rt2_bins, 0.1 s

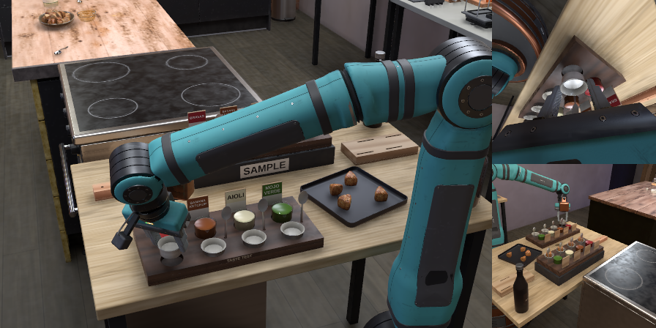R 309 398 882, 28 -29 -91, 71 70 0, 49. Camera -599 651 1587, 79 -36 -50, -42 -91 0

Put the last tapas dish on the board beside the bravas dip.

0 128 128 123 128 128 128 148
